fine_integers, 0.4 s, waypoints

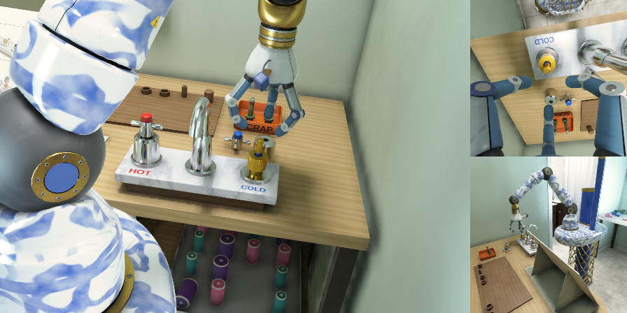R 474 -196 988, 0 1 -100, 63 78 1, 59, tips 0 -37 139, 33 19 139, -33 19 140. Base. Camera -282 -191 1372, 85 4 -52, 11 -99 10
47392,-19649,98793,-10509,-29600,-94,5945,0,-3703,13903,3307,1868,13908,-3306,1909,13965,0,0,0

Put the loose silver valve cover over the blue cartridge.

58405,-20671,92559,-4165,-31137,-108,6015,0,-3789,14005,3320,1823,13945,-3267,1939,13941,6,7,0
